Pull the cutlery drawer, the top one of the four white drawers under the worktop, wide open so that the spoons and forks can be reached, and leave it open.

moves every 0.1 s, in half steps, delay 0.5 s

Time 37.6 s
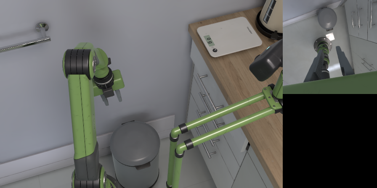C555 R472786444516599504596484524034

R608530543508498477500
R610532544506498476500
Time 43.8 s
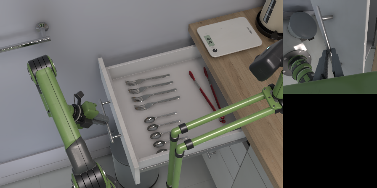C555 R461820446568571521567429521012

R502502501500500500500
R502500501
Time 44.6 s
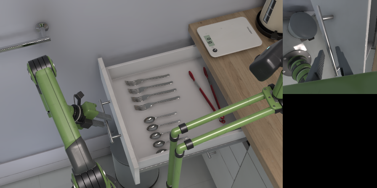C555 R461821446568571521567429522034

R458434486
R465440489
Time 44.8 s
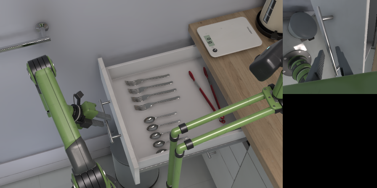C555 R460820446568571521567429521034

R476452494
R486470496
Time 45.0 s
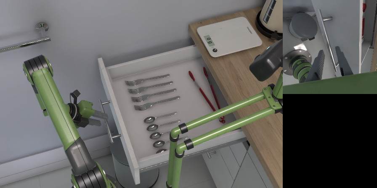C555 R457816445568571521567429521034

R494486499
hold
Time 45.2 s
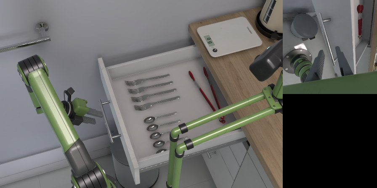C555 R453810443567571521567429521034

R500500500
hold
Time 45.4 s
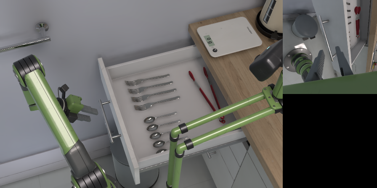C555 R449804442567571521567429521034

hold
hold
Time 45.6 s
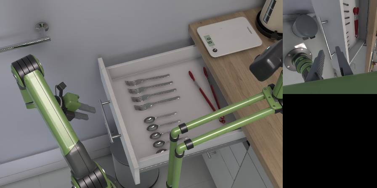C555 R448801442567571521567429522034

hold
hold
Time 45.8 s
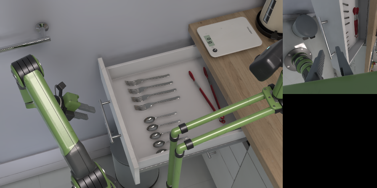C555 R448801442567571521567429521034

hold
hold
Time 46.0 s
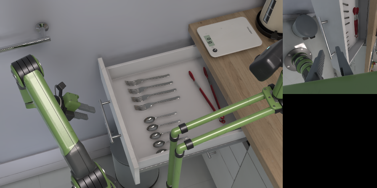C555 R448801442568571521567429521034

hold
hold
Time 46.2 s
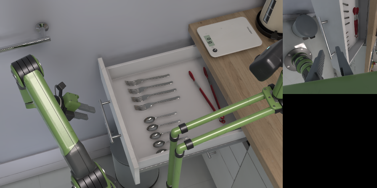C555 R448801442568571521567429521034

hold
hold
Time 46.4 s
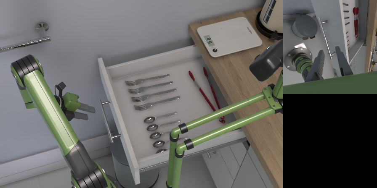C555 R448801442568571521567429521034

hold
hold
